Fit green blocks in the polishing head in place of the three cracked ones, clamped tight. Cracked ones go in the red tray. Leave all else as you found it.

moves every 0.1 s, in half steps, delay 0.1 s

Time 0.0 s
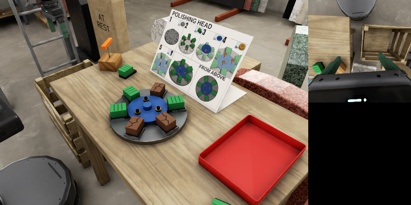C540 R380613518500600500427500569110e319515461

hold
B500497500
B499489499
R500498498 B497478498
B496468496
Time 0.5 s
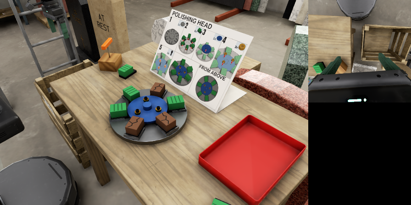C540 R383613515500600500428500569110e322515457

B495458495
R500500496 B494450495
B494444494
B493439493
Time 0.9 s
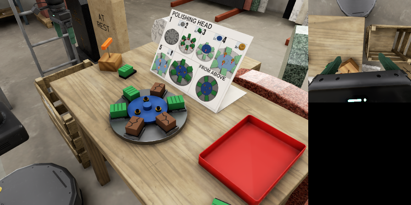C540 R395613500500600500428500570110e332515445

B492435493
B492434493
B492434493
B493436493
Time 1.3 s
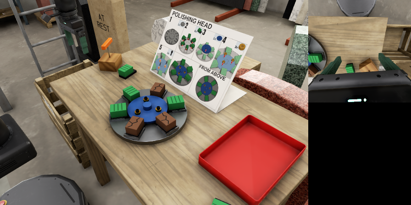C540 R418613472500600500430500572110e355515417

B493440494
B494446494
B495453495
B496461496
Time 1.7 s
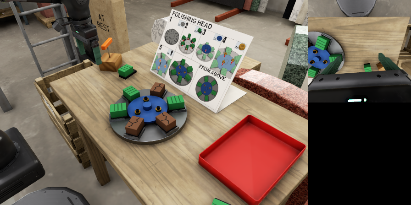C540 R433613453500600500431500573110e367515401

B496470497
B497480498
B499491499
hold
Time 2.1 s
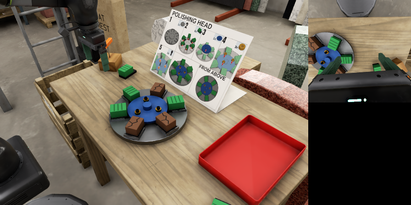C540 R440613443500600500432500573110e375515390

hold
hold
hold
hold
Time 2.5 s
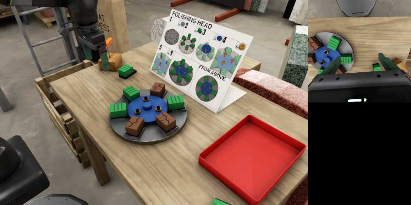C540 R440613443500600500432500573110e376515390

B505497498
B516490495
B529482492
B539475489
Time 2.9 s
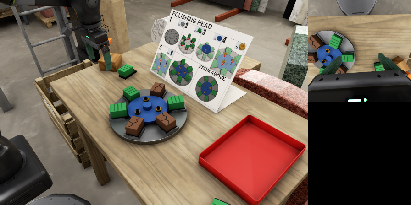C540 R445612443500600500433500574110e379515390

B545471486
B548469485
B547470486
B541473488
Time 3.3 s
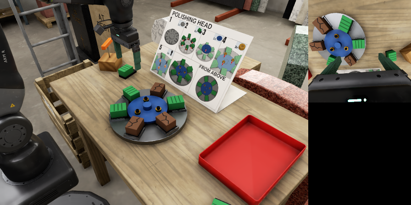C540 R473613443500600500436500577110e402515392

B532479490
B521486493
hold
hold
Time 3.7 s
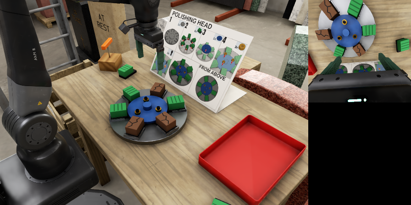C540 R490613442500600500438500578110e420515393

hold
hold
hold
hold
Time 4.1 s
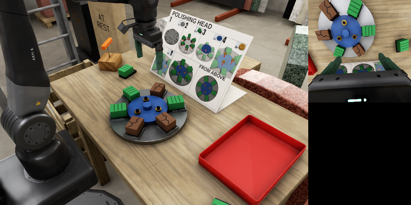C540 R489613442500600500438500578110e421515394

hold
E502500
E518503
E547507
E581512
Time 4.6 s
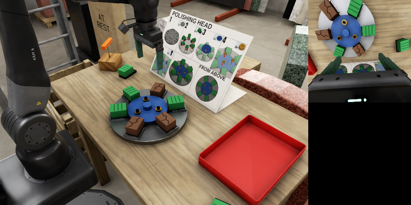C540 R489613442500600500438500578110e421515394

E607516
E617518
E610517
E585513
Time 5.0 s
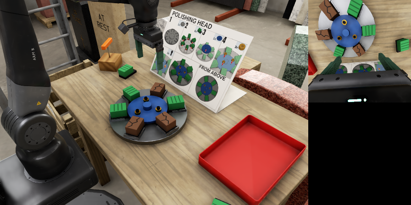C540 R489613442500600500438500578110e421515394

hold
hold
hold
hold
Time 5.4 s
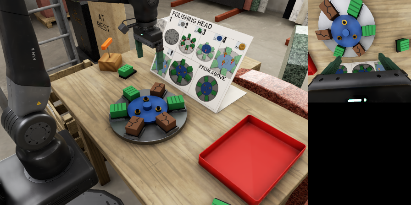C540 R489613442500600500438500578110e421515394

hold
hold
hold
R487500513500504500500
R475500531500512500500
